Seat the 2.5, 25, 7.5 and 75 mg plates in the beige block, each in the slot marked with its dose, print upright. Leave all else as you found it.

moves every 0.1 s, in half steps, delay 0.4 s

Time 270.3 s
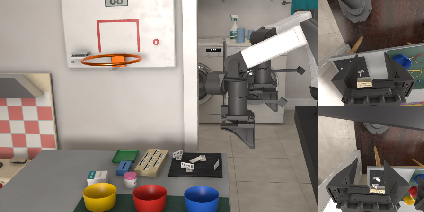C516 R602607596500600499478499403075 L569618541500600501475501403075

hold
L493514512499484502500
L483536529498460509500
L462550555500432516500
L434558581503406526500
L425564595502392532500
L422564600501384535500
L422560598499382535500
L423558596495380536500
L429558586488382532500
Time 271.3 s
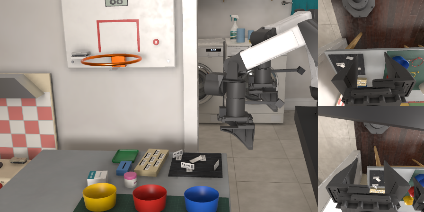C516 R602607596500600499478499403075 L566621545496600500494500400075

L441560577480384528500
L453560568476392520500
L465558558475402515500
L474552546478422510500
L480544536484444508500
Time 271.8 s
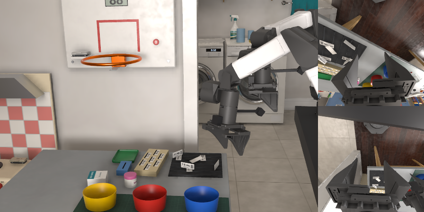C516 R602607596500600499478499403075 L556633561483598489555500417075

L487532522
hold
hold
hold
L501510498494496500500
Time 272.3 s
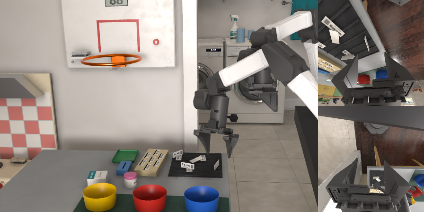C516 R602607596500600499478499403075 L548641573484595475585500447075

hold
hold
hold
L502512500
hold
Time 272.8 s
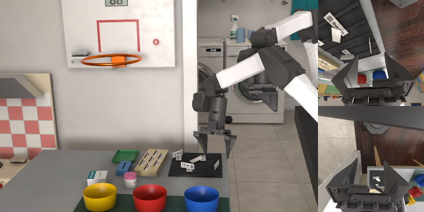C516 R602607596500600499478499403075 L548642574485595471589500455075

hold
L506526499494500501460
L510540499494502501460
L511550501494502501460
L513558501
L512560499494502500500
L510556498494502500460
L509550496494500500479
L509544494
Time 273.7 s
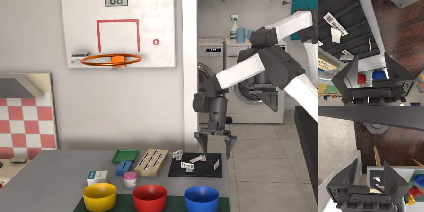C516 R602607596500600499478499403075 L548643575484594471589501455075

L509536494494500500500
hold
hold
hold
hold
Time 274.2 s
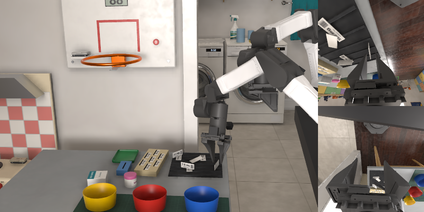C516 R602607596500600499478499403075 L548648575484594471589501454026

hold
hold
L511528493493500498474
hold
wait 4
L506472500496504501500
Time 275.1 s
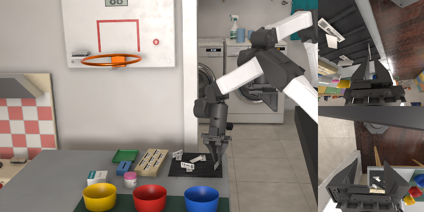C516 R602607596500600499478499403075 L548648575484594470589501454002

L500422502499510504500
L485398491500534506500
L466386480500560508500
L442390475503588514500
L426412469504606516500
L425450457502614514500
L432482451499620511500
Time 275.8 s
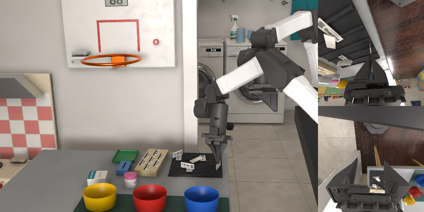C516 R602607596500600499478499403075 L549646573485594469587498451000

L439500454498622509500
L443500461500624508500
L440492466501626512500
L438492466503626514500
L443514461502626510500
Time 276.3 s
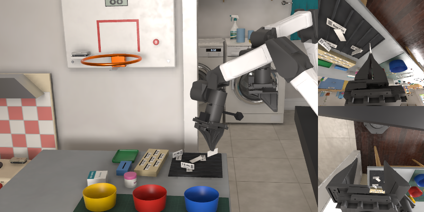C516 R602607596500600499478499403075 L541634568469593482557503418000

L449540455501624504500
L446542456500622506500
L440536459500620508500
L443536463500608508500
L456542464499594504500
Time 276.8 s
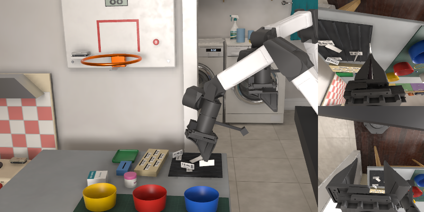C516 R602607596500600499478499403075 L534639559465593501498500400000

L470540471498572499500
L481528480499550496500
L485516491
L495510497
hold
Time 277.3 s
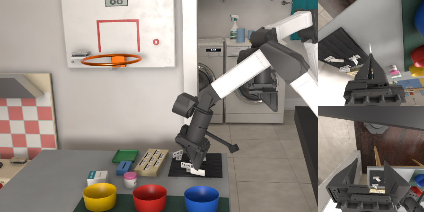C516 R602607596500600499478499403075 L525644549470593521440498420000

hold
hold
hold
hold
L492522494498502499500
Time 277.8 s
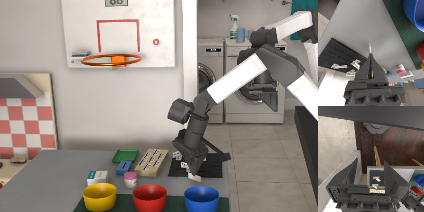C516 R602607596500600499478499403075 L523646547473593525428498430000

L485530491494500501500
L482532492
L482534492
L489536490496500501500
L499536488496500499500
L501534487
L503536487
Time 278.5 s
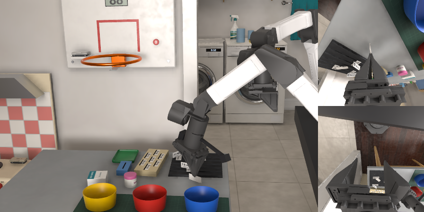C516 R602607596500600499478499403075 L524647547474593525428498431000

L506538484
hold
hold
hold
L504520491495500497500
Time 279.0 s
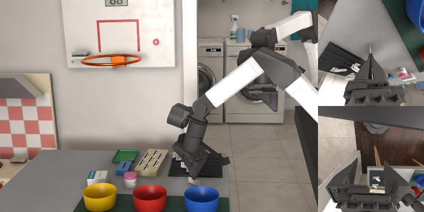C516 R602607596500600499478499403075 L523650547473593524428497431000

L503508495498502499500
L501506496
hold
hold
L501508496498502499520
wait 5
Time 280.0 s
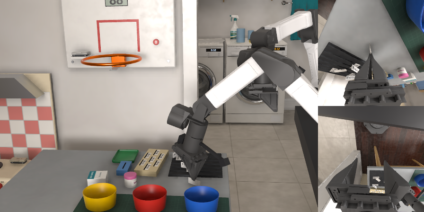C516 R602607596500600499478499403075 L523650547473593524428497431007

L495460497499498502540
L490420501501492506540
L487404507509466512540
L481398515516438523524
L473404515522412531500
L478432510525398535500
L488466503522392531500
L494490500520390528500
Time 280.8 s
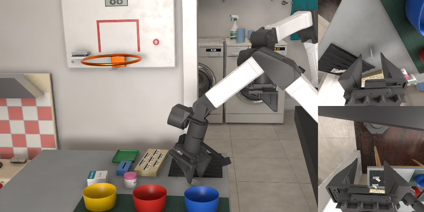C516 R602607596500600499478499403075 L524649547475594523429498430060

L495496495516388529500
L492492492512386532500
L493498489506386533500
L497508486500388531500
L500512484493388531500
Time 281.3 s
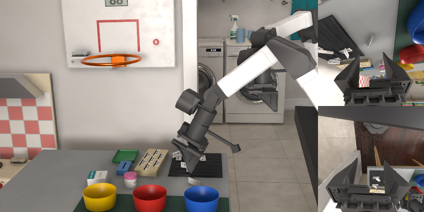C516 R602607596500600499478499403075 L523639547453587514468498405066

L507520480490392527500
L512524481486402520500
L510524483486416518500
L508518490487436514500
L501512498490454511500
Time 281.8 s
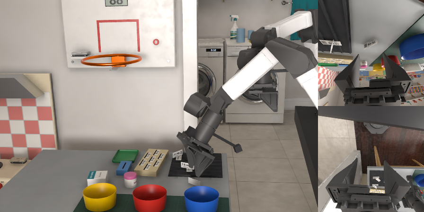C516 R602607596500600499478499403075 L524642547443581485525500403066

L500508498491470506500
L500508498
hold
hold
hold
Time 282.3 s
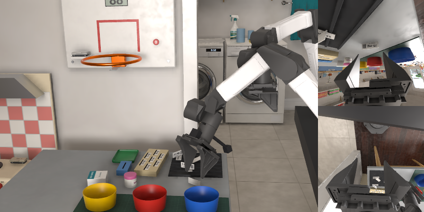C516 R602607596500600499478499403075 L524645547449575457565501424066

hold
hold
hold
hold
hold
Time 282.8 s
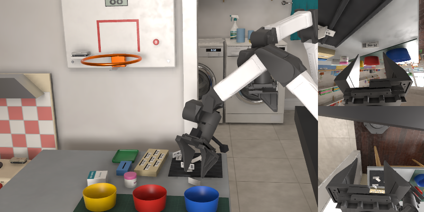C516 R602607596500600499478499403075 L524644546451574454569501427066

hold
L502534501
L506556500494500501500
L508564500494500500500
L508564498494500500500
L512552497
L509536496
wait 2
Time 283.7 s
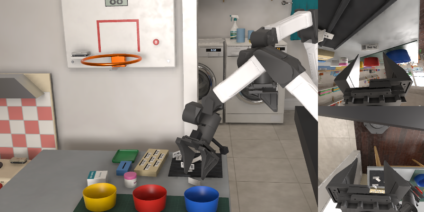C516 R602607596500600499478499403075 L524647546451574453569500428066

hold
hold
hold
L497488505499500504500
L487460514502500510500
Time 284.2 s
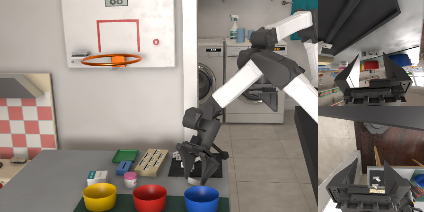C516 R602607596500600499478499403075 L525651546451574453569500428066

L486452516
hold
L486454516
L484456517505498511500
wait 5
L485460514502500510476
